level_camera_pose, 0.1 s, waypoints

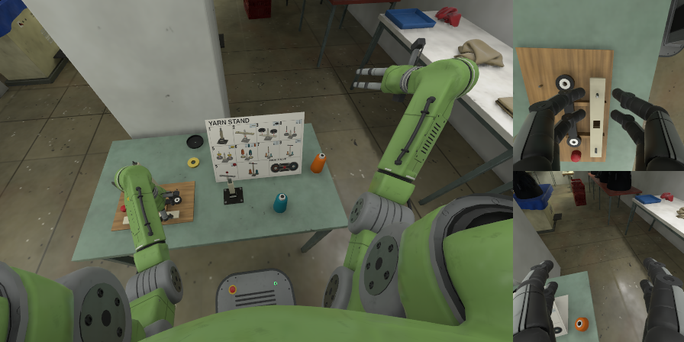R 394 371 573, 7 53 84, 100 0 -9, 126, tips 18 -74 147, 18 74 147, -18 74 147, -18 -74 147. L -360 754 288, 1 100 0, 12 0 -99, 38, tips 18 27 147, 18 -27 146, -18 -27 146, -18 27 146. Base. Camera 840, 0 85 53, 100 0 0
R598593393507553584600500491126t500500500i500500500m500500500r500500500 L410688322501600500512500401038t500500500i500500500m500500500r500500500 B500500500

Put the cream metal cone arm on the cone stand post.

R598593393507553585600500491126 L410689322501600500513500401039i500500501m500500501r500500501
